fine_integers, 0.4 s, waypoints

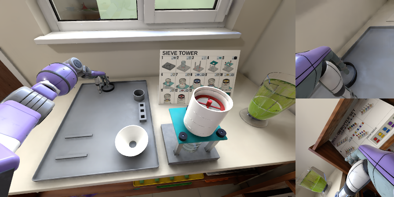R 264 -315 94, 98 21 0, 21 -98 0, 96, tips 15 -12 123, 21 106 124, 4 106 125, -13 107 122. L 603 525 43, 5 -14 -99, -100 0 -5, 59, tips 16 0 126, 21 -63 127, 4 -85 127, -13 -62 123. Base. Head 24 43. Camera 173 34 501, 66 30 -69, 41 -91 0
26378,-31471,9387,-21123,-2228,-21092,9600,1495,-1208,12305,2111,10571,12422,396,10637,12531,-1254,10674,12161,60308,52537,4320,21696,-21694,2022,5915,1575,15,12575,2138,-6252,12661,402,-8548,12706,-1297,-6196,12270,0,0,0,4198,7576

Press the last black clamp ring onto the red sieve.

26379,-31471,9388,-21123,-2229,-21092,9600,1492,-1200,12307,2112,10562,12425,393,10631,12533,-1256,10665,12164,60310,52533,4328,21694,-21692,2024,8987,1552,2664,11616,2144,-5687,12574,400,-9944,12479,-1301,-5745,12182,-2,4,0,4203,7576
